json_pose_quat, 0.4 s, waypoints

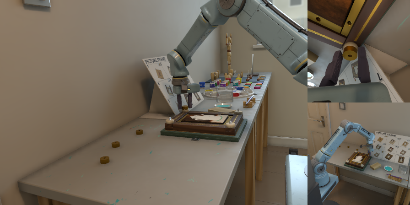R 565 -279 66, 0 1 -100, 75 67 1, 32. Base. Camera 203 691 304, 44 -87 -20, -90 -43 -7
{"arm": {"position": [0.565, -0.279, 0.066], "rotation": [0.000, 0.409, 0.913, 0.004], "gripper": 0.032}, "base": [0.000, 0.000, 0.000]}

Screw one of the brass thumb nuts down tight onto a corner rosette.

{"arm": {"position": [0.553, -0.274, 0.067], "rotation": [0.002, -0.039, 0.999, 0.001]}}
